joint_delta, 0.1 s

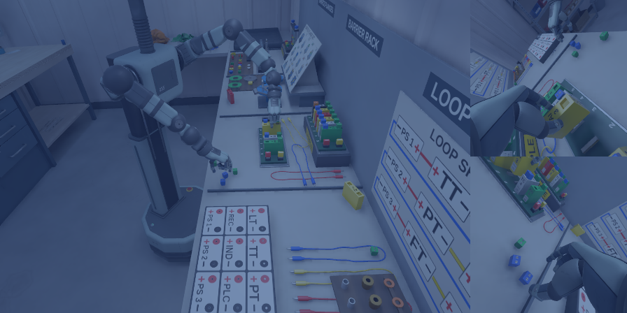R joints 122 31 22 105 5 7 -54, 538 -184 78, 0 0 -100, 86 51 0, 33, tips 13 8 104, 13 71 105, 5 36 62, -8 33 56. L joints 121 10 -1 79 -33 -23 -51, 591 154 124, -1 0 -100, -51 86 1, 10, tips 13 -23 104, 14 -53 106, 6 -37 53, -8 -37 47. Torso joints 787. Base. Camera 1097 -883 796, -46 66 -59, 84 53 -7

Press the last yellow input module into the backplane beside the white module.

R502501499503500502499499t500500500i500500500m500500500r500500500 L464500502484496516486490t501487496i501514495m500500500r500500500 B500500500
